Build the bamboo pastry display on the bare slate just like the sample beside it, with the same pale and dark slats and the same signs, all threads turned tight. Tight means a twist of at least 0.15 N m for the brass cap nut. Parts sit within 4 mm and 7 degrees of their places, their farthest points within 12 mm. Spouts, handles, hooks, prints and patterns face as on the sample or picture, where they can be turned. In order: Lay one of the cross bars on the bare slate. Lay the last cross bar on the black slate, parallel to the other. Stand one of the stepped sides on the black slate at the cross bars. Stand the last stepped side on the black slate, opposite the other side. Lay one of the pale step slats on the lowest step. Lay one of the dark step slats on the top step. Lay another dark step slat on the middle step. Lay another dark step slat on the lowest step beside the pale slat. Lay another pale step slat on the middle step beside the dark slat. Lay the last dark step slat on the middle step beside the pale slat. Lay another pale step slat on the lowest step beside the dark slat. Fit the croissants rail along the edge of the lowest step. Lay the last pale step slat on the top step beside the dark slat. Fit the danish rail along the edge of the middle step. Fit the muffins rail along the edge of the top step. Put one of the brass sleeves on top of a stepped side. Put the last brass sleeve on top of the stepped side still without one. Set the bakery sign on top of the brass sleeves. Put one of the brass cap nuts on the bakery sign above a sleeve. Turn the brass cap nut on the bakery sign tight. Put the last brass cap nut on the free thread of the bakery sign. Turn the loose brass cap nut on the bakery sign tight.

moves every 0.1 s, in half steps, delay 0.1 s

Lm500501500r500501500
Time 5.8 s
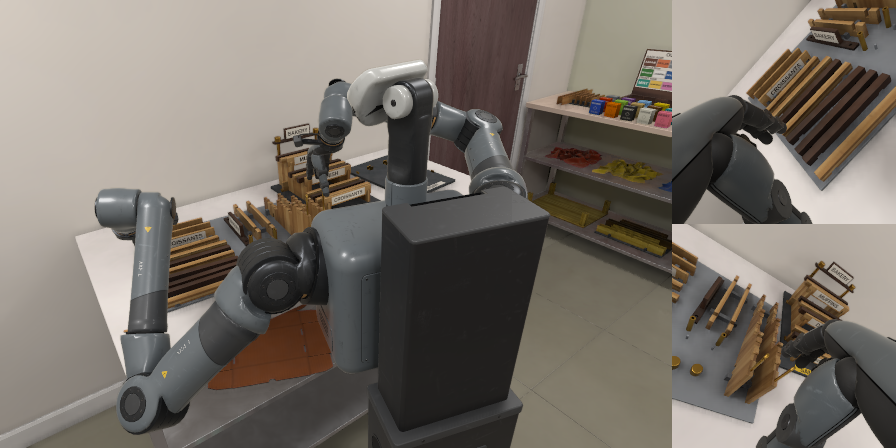C529 R482612513500600499469501595096t517487622i529606624m506607625r482607621e578578503 L388636460500600500531500405096t517513622i529394623m506393625r482393621e416648375

R507492497493500507500t500506502i499494501m500494500r501494500 L493504505500504500500t500495502i499506501m500506500r501506500
R519480496478498516500t500511502i499489501m500488500r501488500 L481512512502512498500t500489502i499511501m500512500r501512500
R532468494462496525500t500512501i499489501m500488500r501488500 L465522523502524498500i499511501m500512500r501512500
R544458493448496534500t500512500i499488500m500488500r501489500 L450534533503534496500t500489500i499512500m500512500r501512500
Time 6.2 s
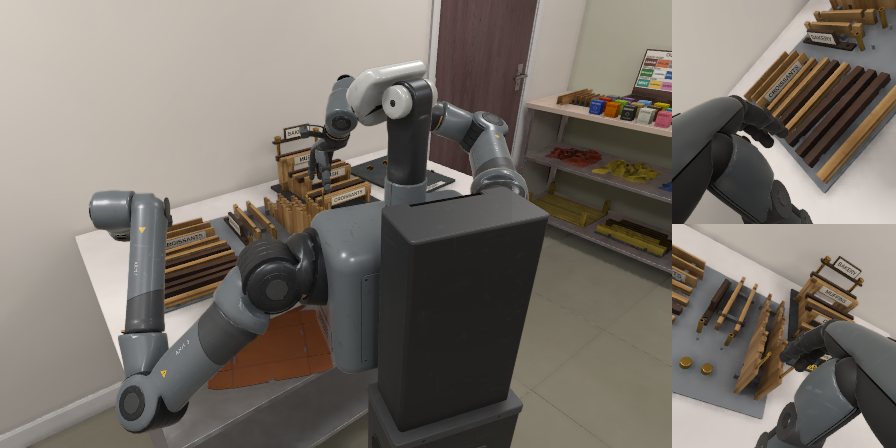C529 R483610512495600492469506595092t517492623i528599625m506601625r483601621e581579503 L386637461501600501527500404092t517508623i528401625m506399625r483399621e416647375

R549452490439496541500t500510500i499488500m500488500r501488500 L445536538503536496500t500490500i499512500m500512500r501512500
R549450488436496542500t500511500i499489500m500488500r501488500 L446536536503534496500t500490500i499511500m500512500r501512500
R548452487439496541500t500513500i499489500m500488500r501488500 L456528526502528498500t500488500i499511500m500512500r501512500
R546456485441496537500t500511500i499489500m500488500r501488500 L470518518504518499500t500489500i499512500m500512500r501512500
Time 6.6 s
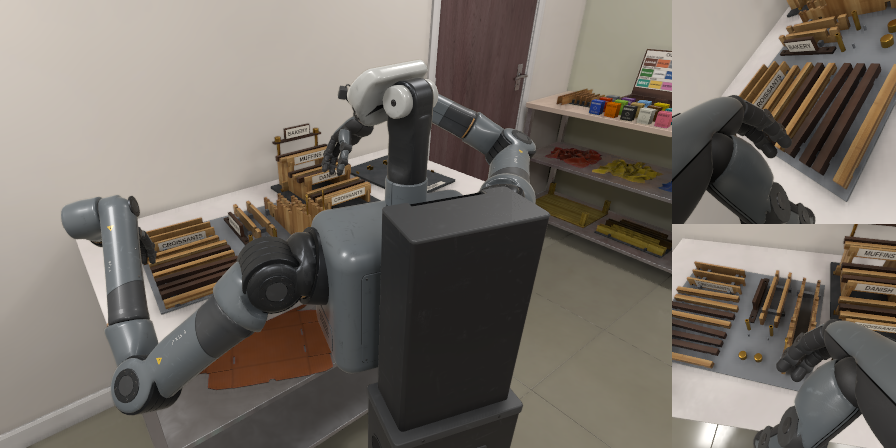C529 R493598508466579448459537583059t517508624i527583625m506584625r484584621e597589500 L374645469505600501499502400060t517493624i527417625m506416625r484417621e412645381

R537464487451496531500t500510500i499488500m500488500r501488500 L486508509502510500500t500491500i499512500m500512500r501512500
R526474491463498523500t500509500i499495500m500495500r500495500 Lt500491500i499512500m500512500r501512500
R513486495479498512500t500499500m500498500r500496500 Lt500490500i499506500m500505500r500505500
Rt500508498i499493498m500496499 Lt500490500i500505500m500505500r500505500
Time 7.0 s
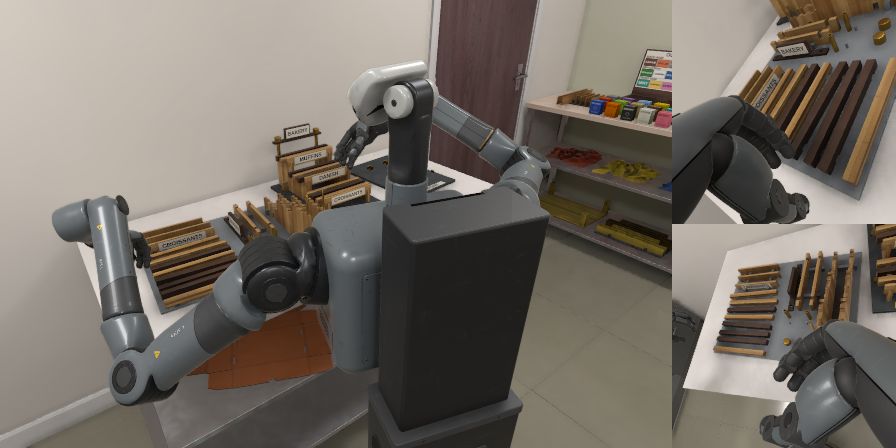C529 R500590505454551427449552568035t517521624i526572625m506573625r485572621e606599496 L371647471505600502492503400034t517481624i525431625m506431625r485431621e410643384

Rt500502500i500498500m500497500 Lt500496499i500504499m500503499
Rt500506499i500497499 L498500500t501485496i499511497m500508498
Rt500498501i500502501 Lt500499500i500501500m500501500
Rt499500500 L500500500t500492498i500503499m500501500 B501500496
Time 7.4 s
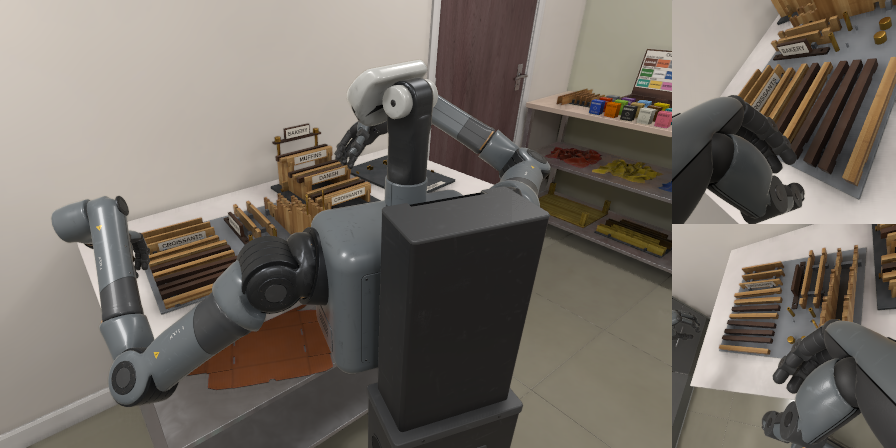C529 R499589505454549426448552567029t517524623i526569624m506570625r485571621e606600496 L371647471505600502492503400015t517469622i525439623m506437623r486434621e410643384

Lt499504501i500496501m500498501 B504500486
Rt500501500 Li500497501m500499501 B508500471
R504500503 L503500505 B512500455
Lt500502501m500499500 B515499443
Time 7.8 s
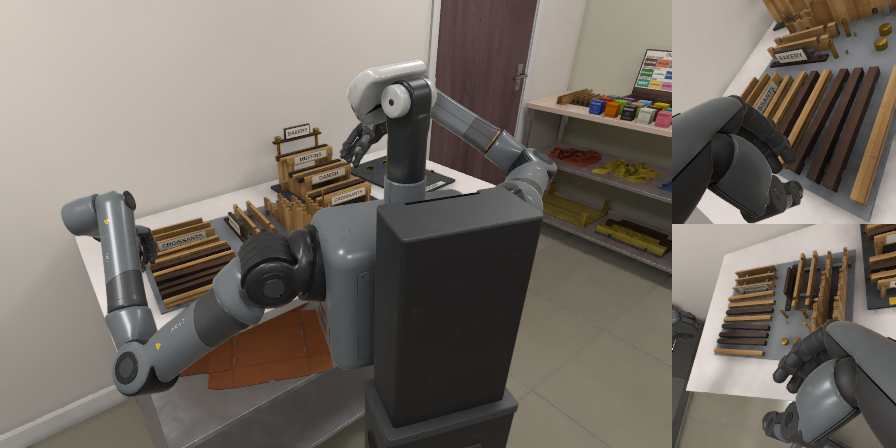C529 R504589508451550429452552570030t516524623i526570625m506570625r485571621e609600494 L374647481505600502487503401019t517471623i525436624m506435625r486435621e409643390

Li500499500 B517499435
R504500501 L504498503 B519499430
B520499427
B521498424
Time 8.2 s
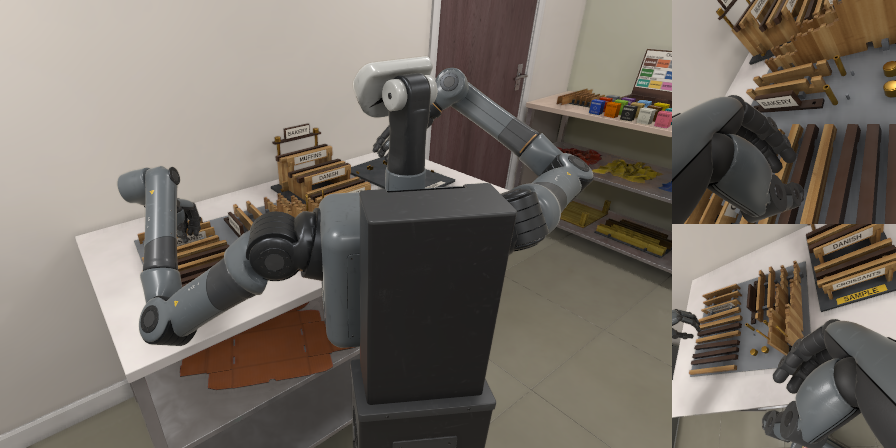C529 R526589517438549440466552578030t517524624i526570625m506570625r485571621e625600484 L393647517505600501468503405021t517472624i525435625m506435624r486435621e409643419

B520498426
B519499431
B517499441
L496500497 B514499450
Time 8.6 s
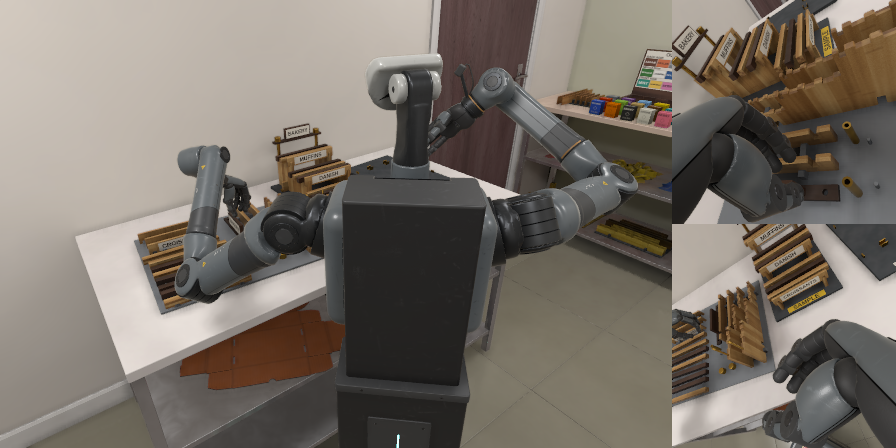C529 R551589523426549454483553583030t517524624i526570625m506570625r485571621e640600468 L421647551505600500448502414021t517472624i525435625m506435624r486435621e415643452

B510499461
L496500497 B507499476
R496500497 B503500490
R494500499 L495498497
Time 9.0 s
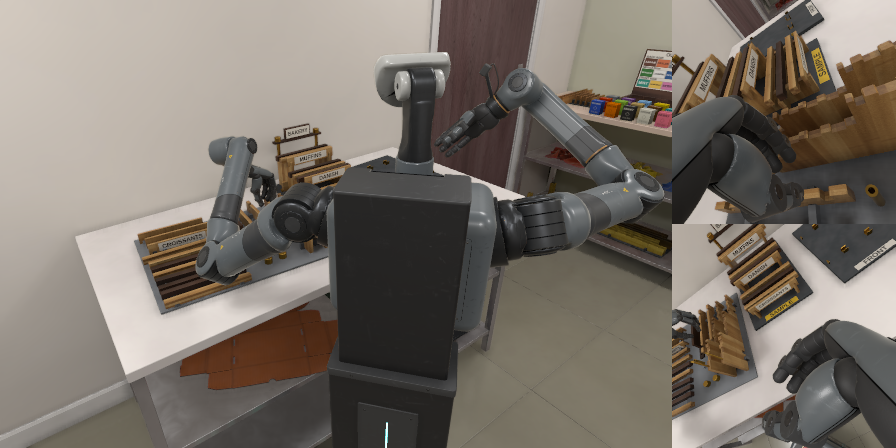C529 R563589523422549462492552585030t517524624i526570625m506570625r485571621e647600458 L436647565505600499440502420021t517472624i525435625m506435624r486435621e422643470

L496500497
L498500498
R502500500500500502500
hold
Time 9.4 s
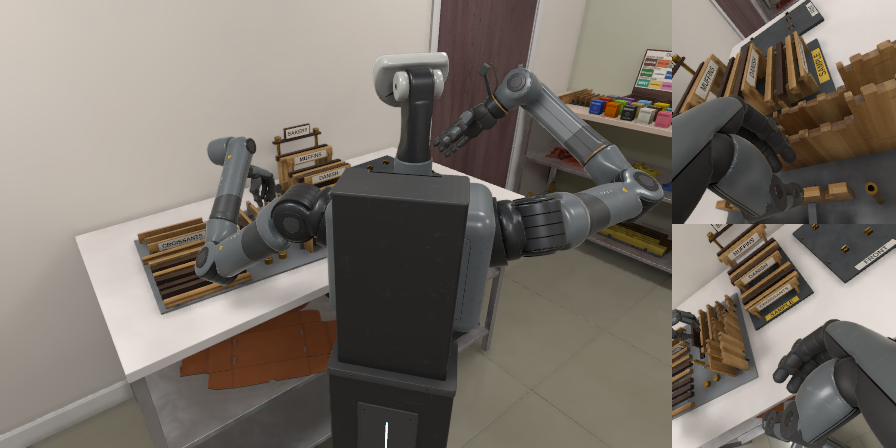C529 R562589523422549462492552585030t517524624i526570625m506570625r485571621e647600458 L435647564505600499440503420021t517472624i525435625m506435624r486435621e422643470

hold
hold
L491506513500508498500
L483514531500518498500
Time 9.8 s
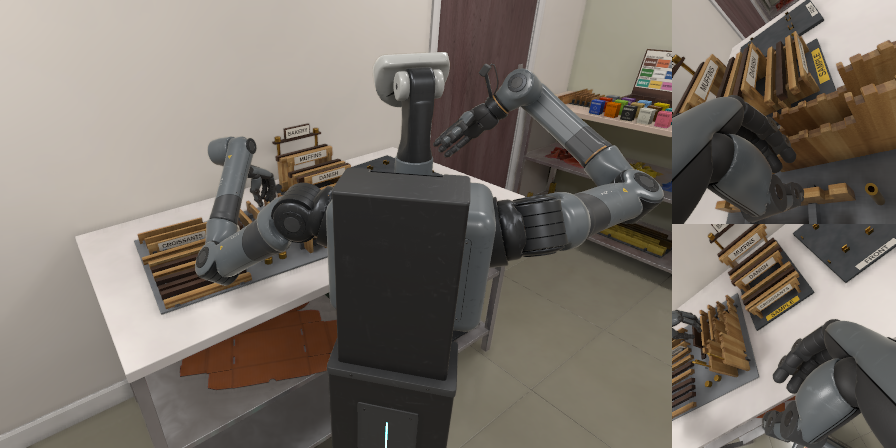C529 R562589523421549462492553585030t517524624i526570625m506570625r485571621e647600458 L435647564505600499439503420021t517472624i525435625m506435624r486435621e422643470

L473526552499532496500
L464536564499540496500
L464540564499538496500
L471540553501530496500
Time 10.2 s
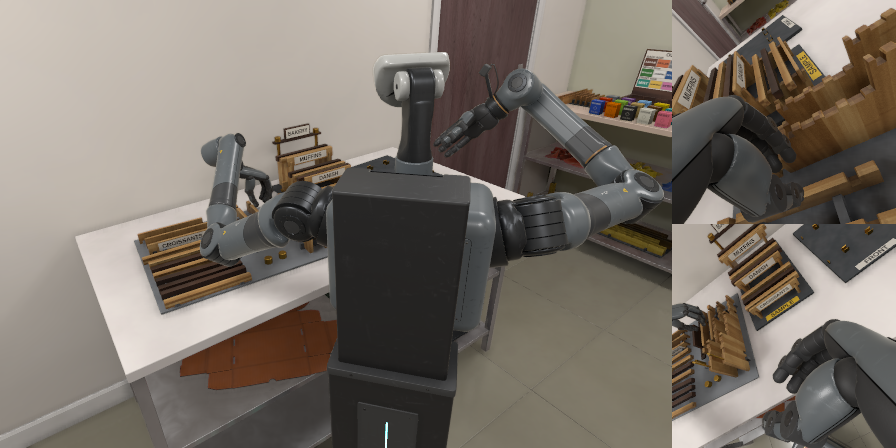C529 R562589523421549462492553585030t517524624i526570625m506570625r485571621e647600458 L430652574508600497424504435021t517472624i525435625m506435624r486435621e422637481

L481534533500520498500
L491526514500510500500
L495514503
hold
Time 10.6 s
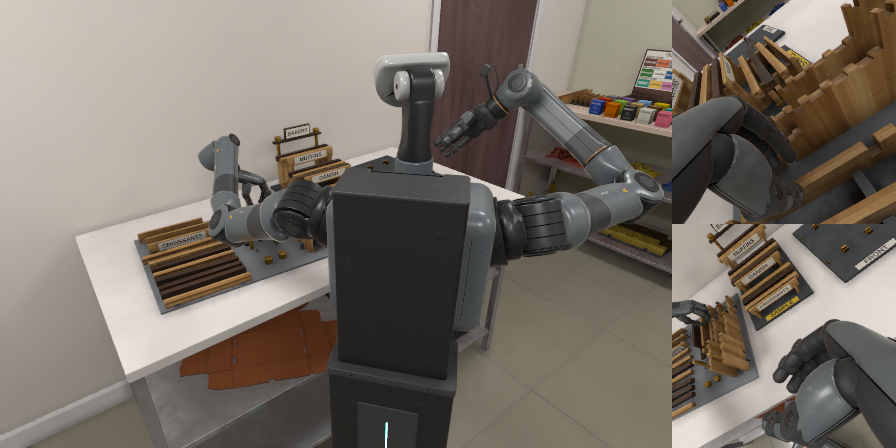C529 R562589523421549462492553585030t517524624i526570625m506570625r485571621e647600458 L426660582509599495415505448021t517472624i525435625m506435624r486435621e426631493

hold
hold
L502510502
L502522502
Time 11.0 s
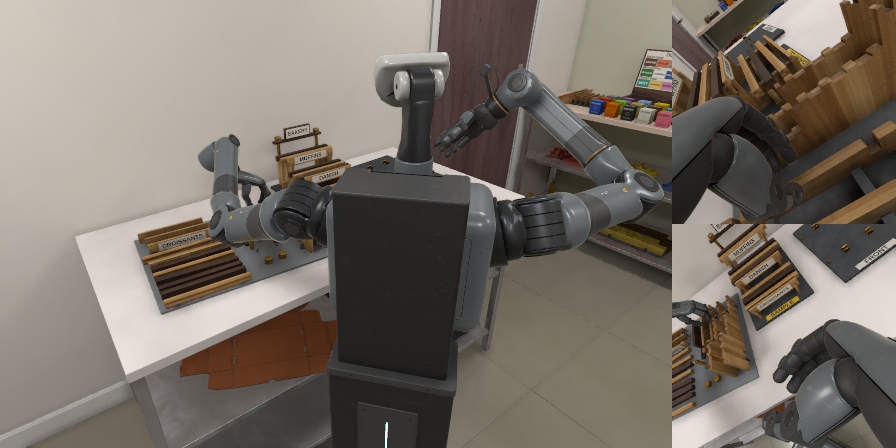C529 R562589523421549462492553585030t517524624i526570625m506570625r485571621e647600458 L426661582509599495415505448021t517472624i525435625m506435624r486435621e426631492

L500528502
L500526500
L500524500
L500520500
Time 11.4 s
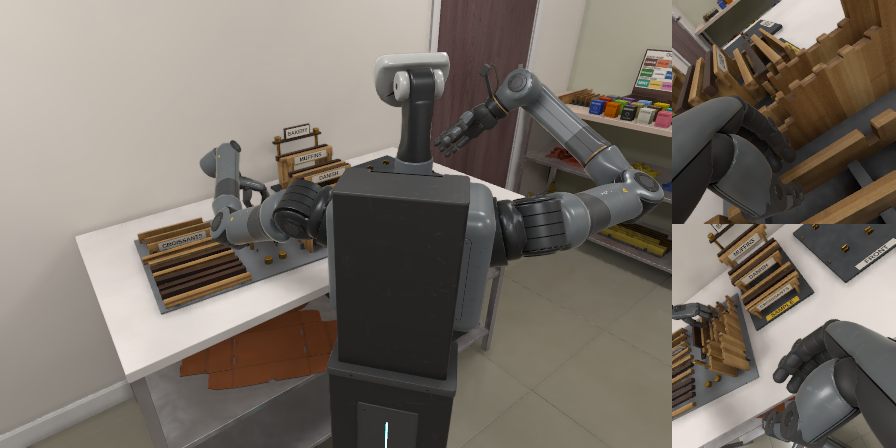C529 R562589523421549462492553585030t517524624i526570625m506570625r485571621e647600458 L426666582509599495415505448021t517472624i525435625m506435624r486435621e427632492

L500512500
hold
hold
L500500498500500498500t500497500i500503500m500503500r500503500
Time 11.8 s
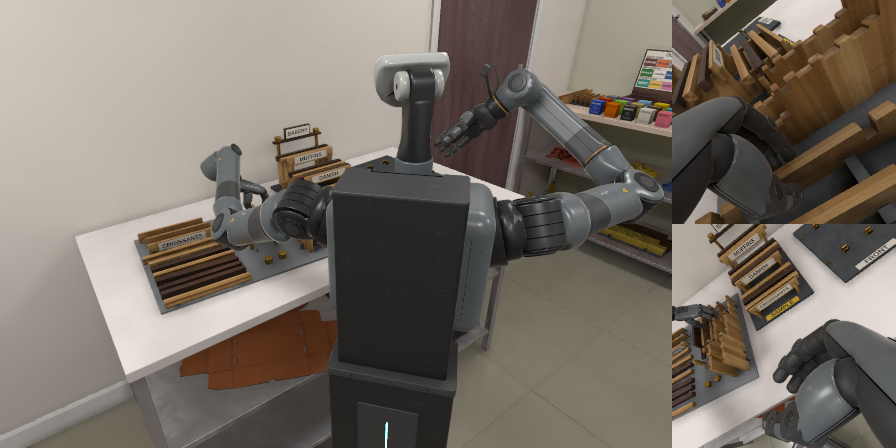C529 R562589523421549462492553585030t517524624i526570625m506570625r485571621e647600458 L426669582509599495415505448021t517472624i525435625m506435624r486435621e427633492

Lt500495500i500505500m500505500r500505500
Lt500495500i500505500r500505500
Lt500495500i499505500m500505500r500506500
Lt500496500i499505500m500505500r500506500
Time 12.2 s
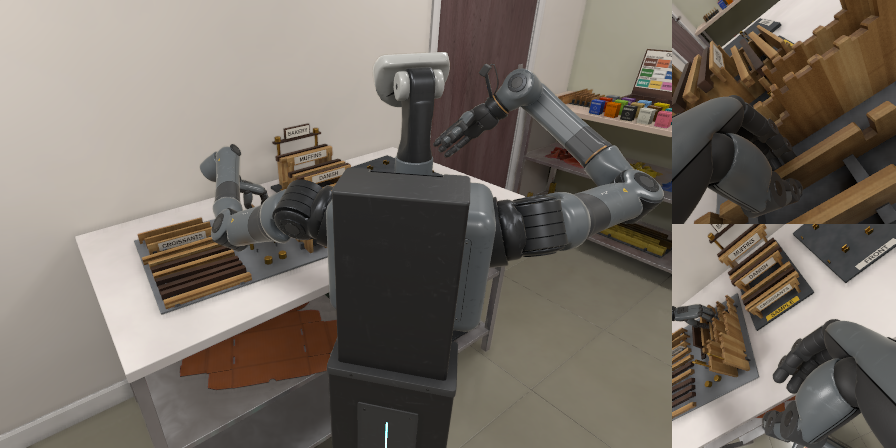C529 R562589523421549462492553585030t517524624i526570625m506570625r485571621e647600458 L426669582510599495415506448012t517468624i525439625m506439625r486439621e427633492

Lt500498500i499506500m500505500r501506500
Lt501493498i500504499m500502499r500502499
L498500500t503478491i499510495m500504497r500504498
Lt505464483i499517491m500508495r500506497
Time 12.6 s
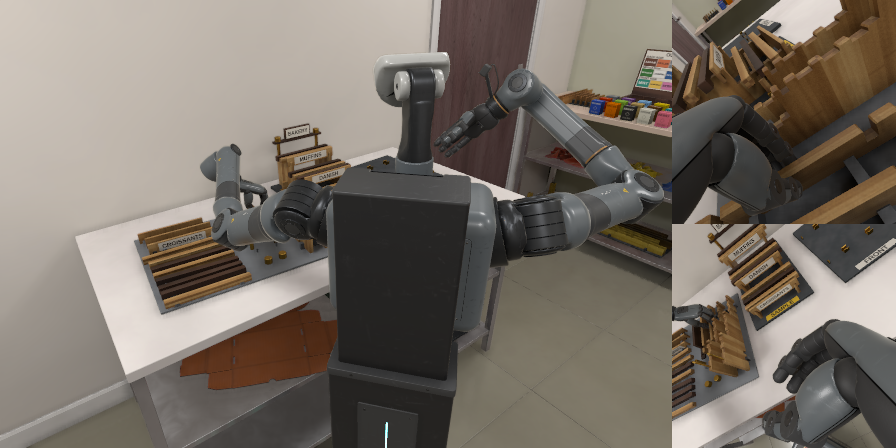C529 R562589523421549462492553585030t517524624i526570625m506570625r485571621e647600458 L426668582510599495415506448008t517467624i524443625m506442625r487443622e427633492

L498500500t505462480i498520490m500510495
Li498521490m500511495
hold
Lt506464481
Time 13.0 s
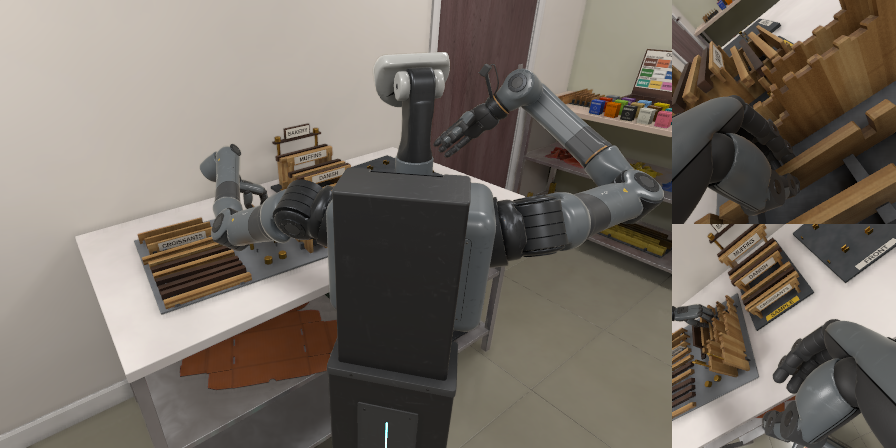C529 R562589523421549462492553585030t517524624i526570625m506570625r485571621e647600458 L426669582510599495415506448006t516464623i524443624m506442624r486442621e427633492

hold
hold
L498482500
L498460500
L500440500
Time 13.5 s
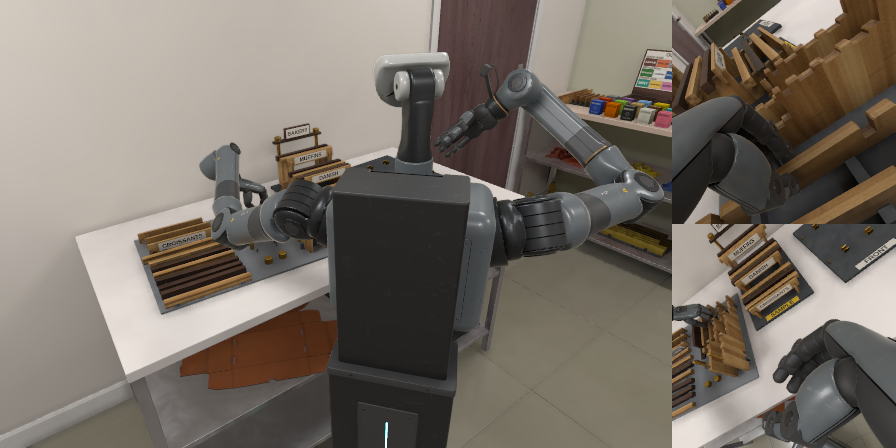C529 R562589523421549462492553585030t517524624i526570625m506570625r485571621e647600458 L426666582510599495415506448006t516464623i524443624m506442624r486442621e427633492

L500430498
L504438501
L502456500
L500478500
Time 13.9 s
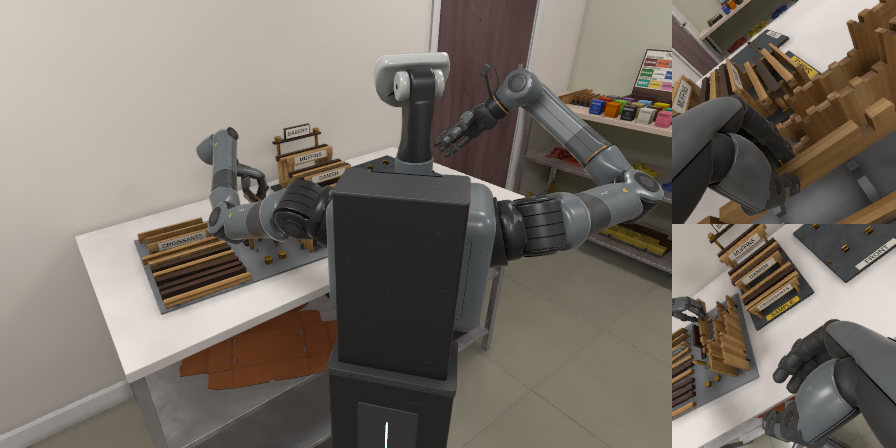C529 R562589523421549462492553585030t517524624i526570625m506570625r485571621e647600458 L426654582510599495415506448005t517464623i524442624m506442624r487443621e426629493

hold
hold
L490494498498492502500
L478488498493484503500
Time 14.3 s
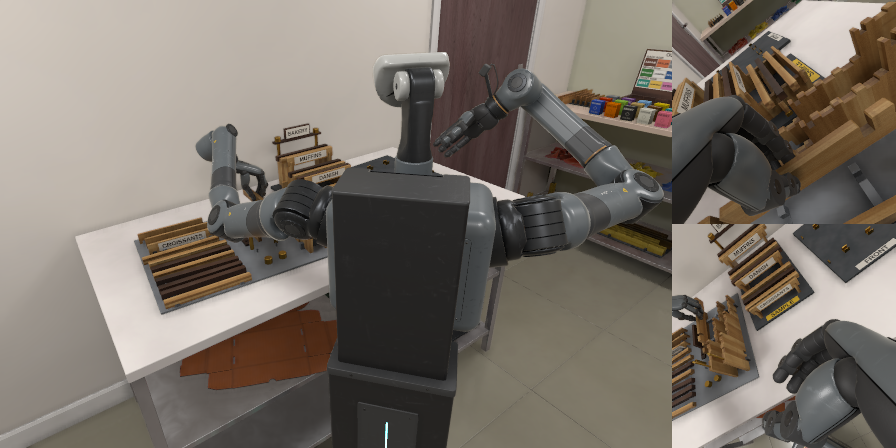C529 R562589523421549462492553585030t517524624i526570625m506570625r485571621e647600458 L426652582510599495415506447005t517464623i524442624m506442624r487443621e425628494

L462480496489474504500
L450476494487466505500
L439470490484456509500
L433466488482448509500
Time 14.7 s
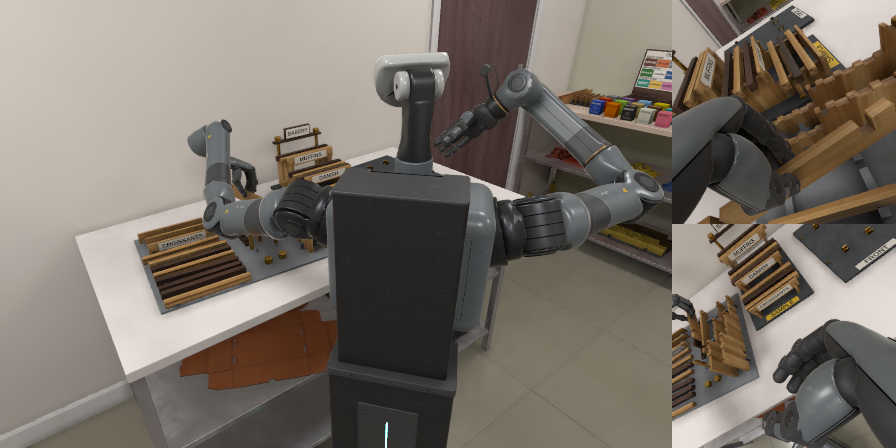C529 R562589523421549462492553585030t517524624i526570625m506570625r485571621e647600458 L417647581508599488428498430005t517464623i524442624m506442624r487443621e423625493

L429464486482444509500
L429464486484442509500
L430464484488442510500
L430462482490440510500
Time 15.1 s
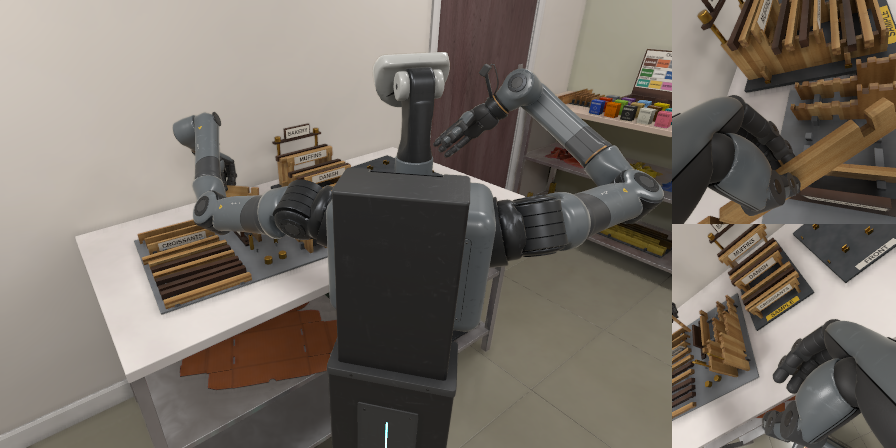C529 R562589523421549462492553585030t517524624i526570625m506570625r485571621e647600458 L401640578509597479464484408005t517464623i524442624m506442624r487443621e419620490

L431462480492440511500
L431460480494442511500
L431460478495442513500
L433460476497444514500
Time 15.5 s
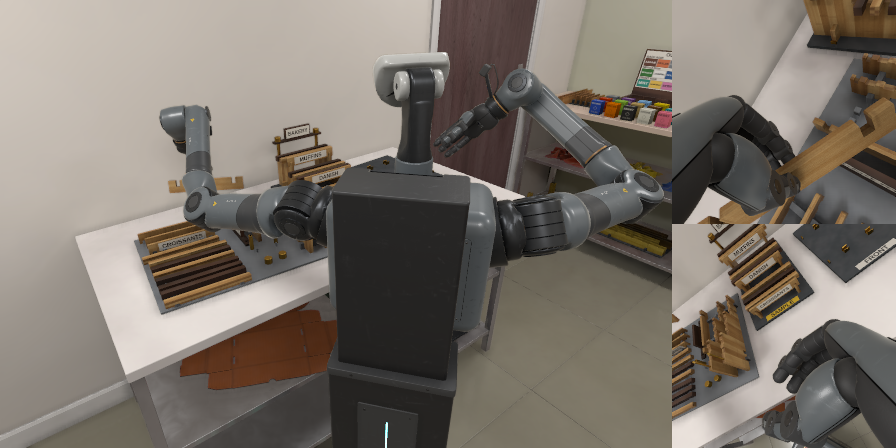C529 R562589523421549462492553585030t517524624i526570625m506570625r485571621e647600458 L386631573511597478508477403005t517464623i524442624m506442624r487443621e415615487

L434460472500444512500
L433458470503444513500
L433458466503446513500
L432456464505448515500
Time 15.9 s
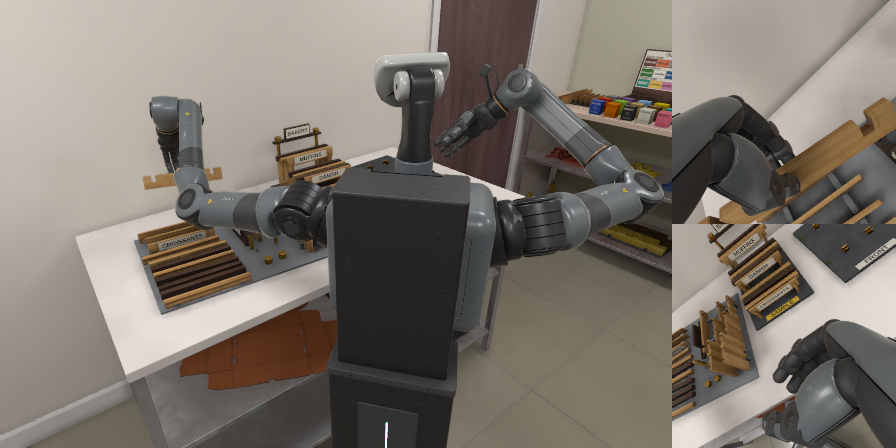C529 R562589523421549462492553585030t517524624i526570625m506570625r485571621e647600458 L371623567510598483550480415005t517464623i524442624m506442624r487443621e412612483

L435458460507448514500
L435458456507448514500
L437460450510448512500
L437462448512450513500
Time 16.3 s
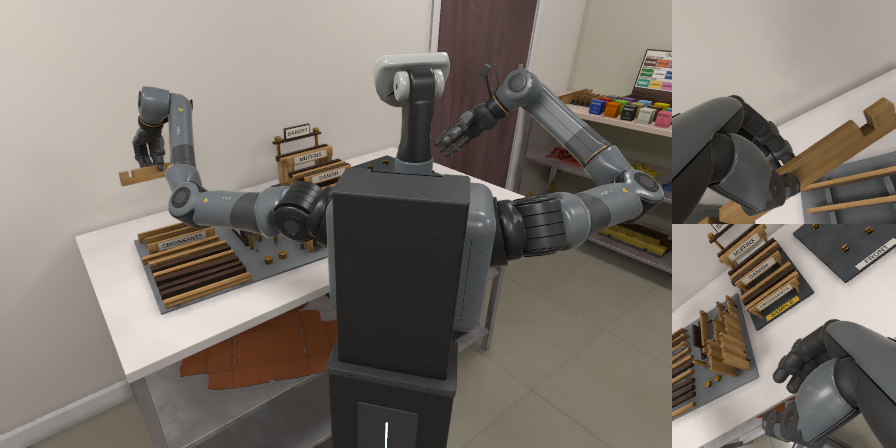C529 R562589523421549462492553585030t517524624i526570625m506570625r485571621e647600458 L358615560507599491577489437005t517464623i524442624m506442624r487443621e410609479

L437464446512450511500
L439466447514450509500
L450474453514456509500
L459482461513464507500
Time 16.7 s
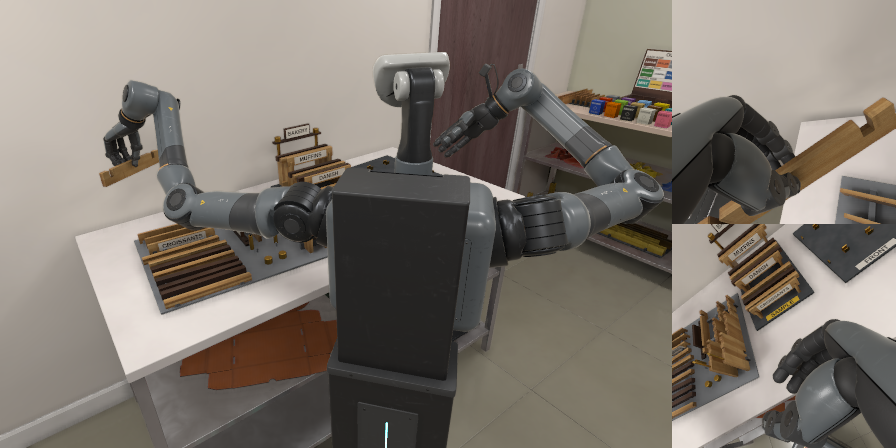C529 R562589523421549462492553585030t517524624i526570625m506570625r485571621e647600458 L343606548499600504596502473005t517464623i524442624m506442624r487443621e409608476

L469488471509472504500
L480492480505480503500t506465482r500507497e496494491
L490496490504490503500
hold
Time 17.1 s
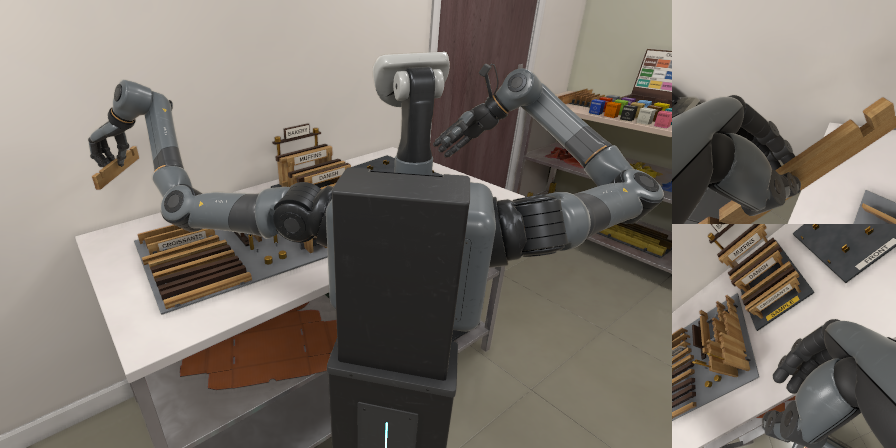C529 R562589523421549462492553585030t517524624i526570625m506570625r485571621e647600458 L337604542495599510600506492005t517464623i524442624m506443624r487443621e408608474

hold
L502500500
hold
B503500495
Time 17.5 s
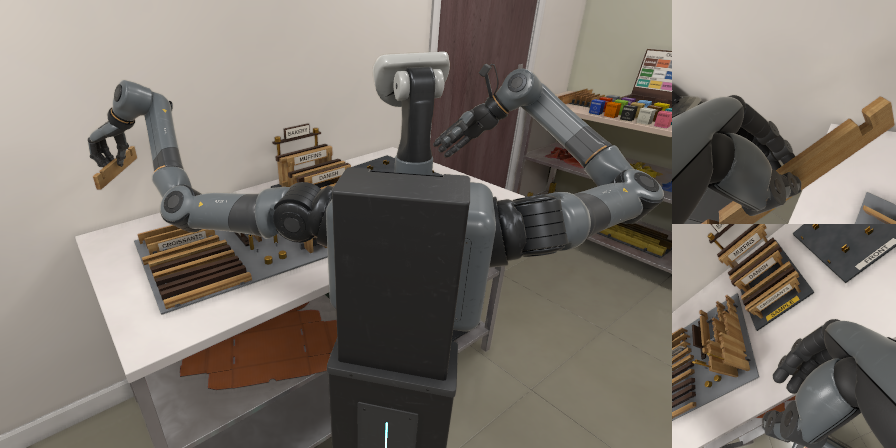C529 R562589523421549462492553585030t517524624i526570625m506570625r485571621e647600458 L337604542495599510600506492005t517464623i524442624m506443624r487444621e408608474

B508500485
B514500472
R505502505 L505500507 B520499461
R507502504 L507498507 B525499451
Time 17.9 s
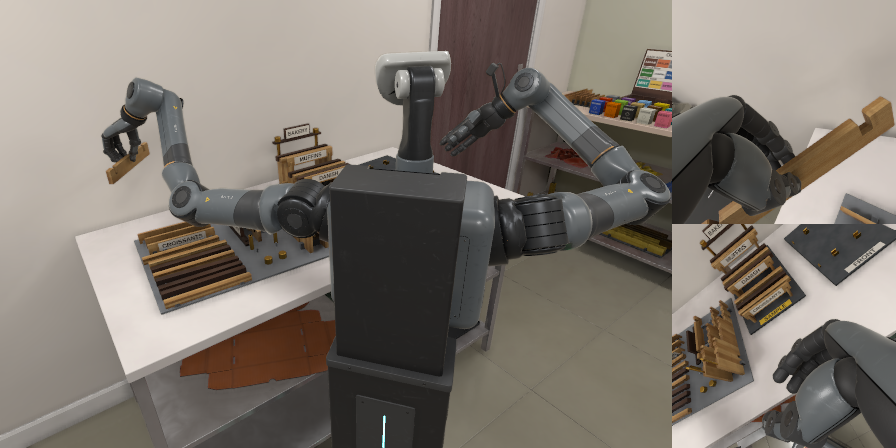C529 R568589525420549466496552585030t517524624i526570625m506570625r485571621e650600457 L345604555496599511599506487005t517464623i524442624m506443624r487444621e411608481

B530498443
B534498437
L504498501 B537498432
B539497427
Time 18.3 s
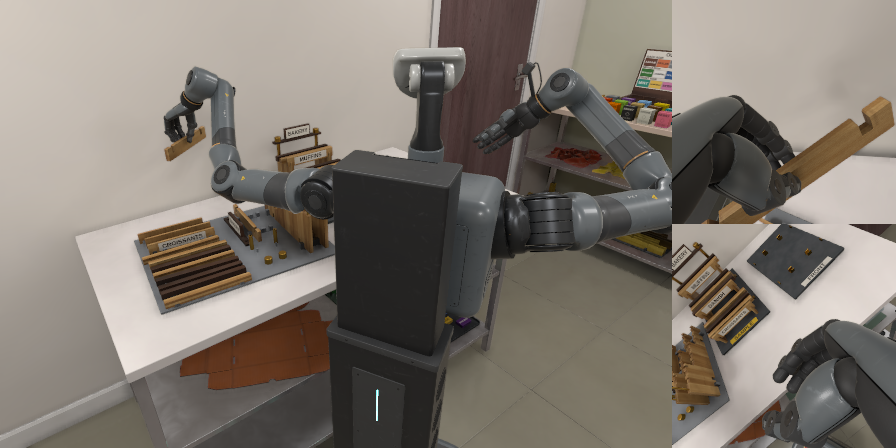C529 R588589528415549479509553585030t517524624i526570625m506570625r485571621e659600447 L372604592497599511596506472005t517464623i524442624m506443624r487444621e427608511

B541497421
L504498501t504464482m500509496r500505498 B543497420
B543497421
R502500498 B542497422
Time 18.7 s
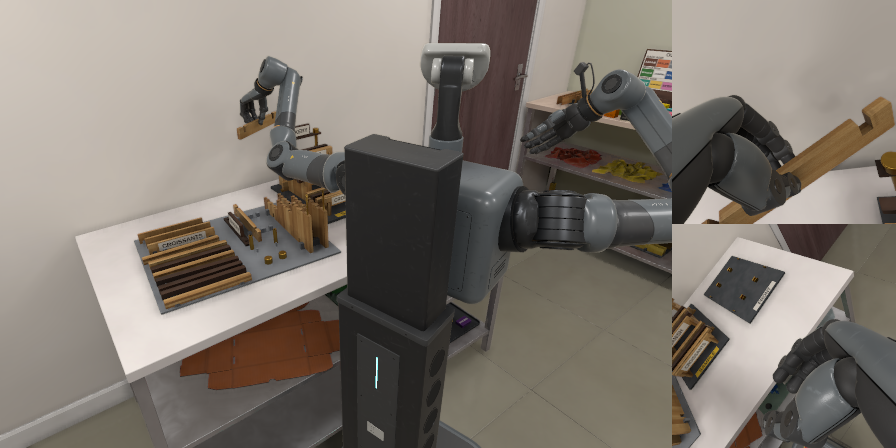C529 R623589527413549501530553579030t517524624i526570625m506570625r485571621e669600432 L430604644500599511586506449005t517464623i524442624m506443624r487444621e458608547

B541497423
B538497429
B535497436
L497496495 B531498443
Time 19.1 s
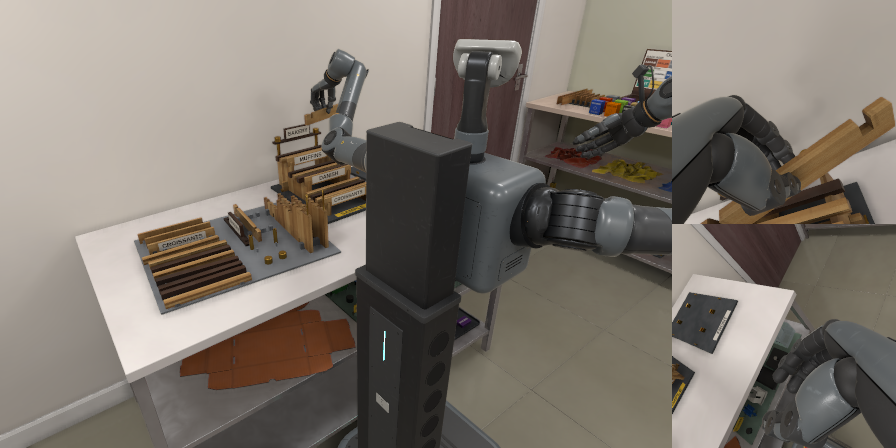C529 R651589518415549521547553570030t517524624i526570625m506570625r485571621e675600415 L490604676502599511572506431005t517464623i524442624m506443624r487444621e496608575

B527498452
L495500497 B522498462
R494498499 B517499471
L494500499 B510499482
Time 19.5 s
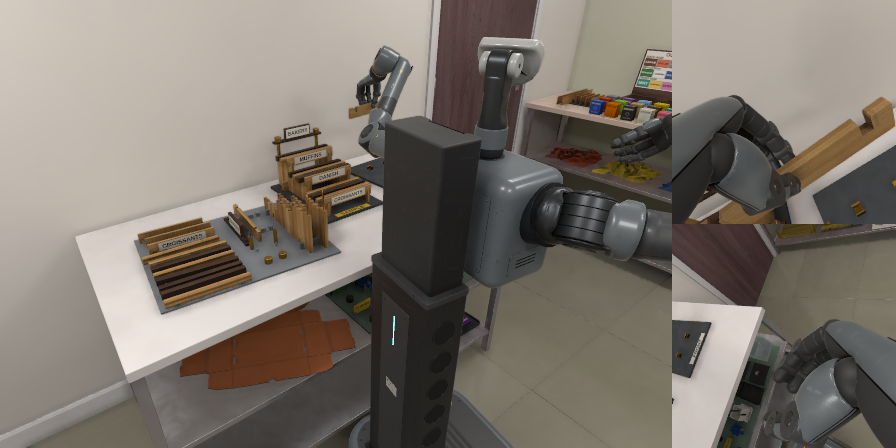C529 R668589509419549533557553563030t517524624i526570625m506570625r485571621e676600403 L531604688504599511561506421005t517464623i524442624m506443624r487444621e525608589

R496498501 B504499491
R494498501 L490498498
hold
hold
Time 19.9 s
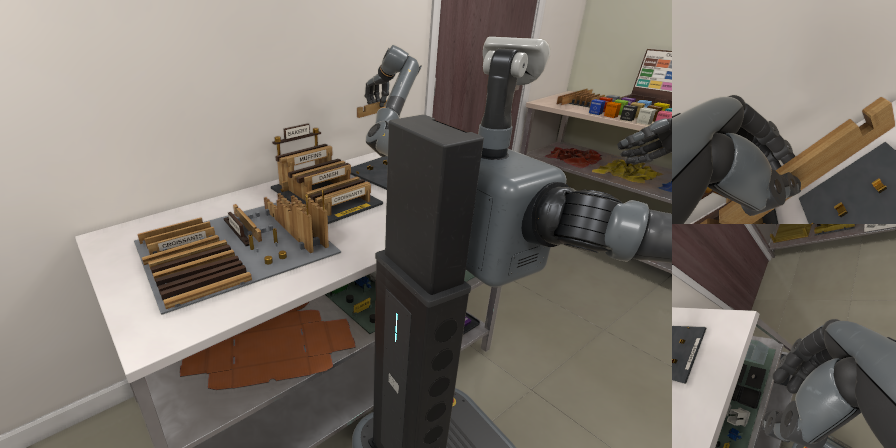C529 R670589508420549534558553562030t517524624i526570625m506570625r485571621e677600401 L536604690504599511560506420005t517464623i524442624m506443624r487444621e531608592

hold
hold
hold
hold
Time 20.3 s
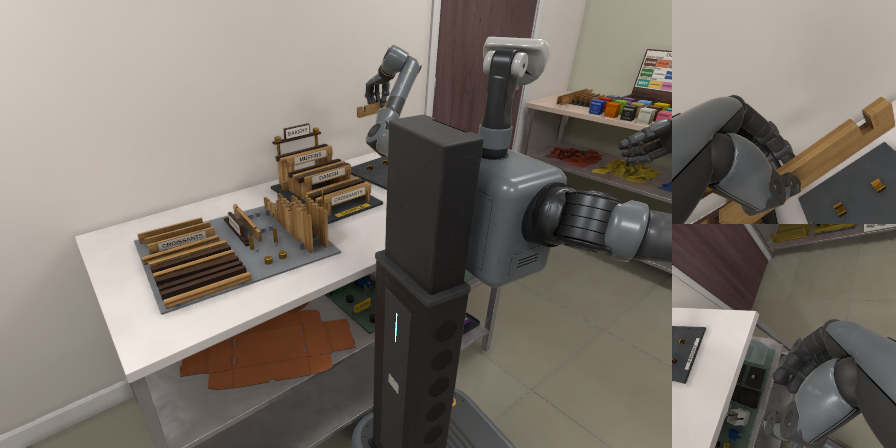C529 R670590508420549534558553562030t517524624i526570625m506570625r485571621e677600401 L536604690504599511560506420005t517464623i524442624m506443624r487444621e531608591

hold
hold
B500500500
R500508500e500508500 L500506500e500508500
R500522500e500522500 L500522500e500522500
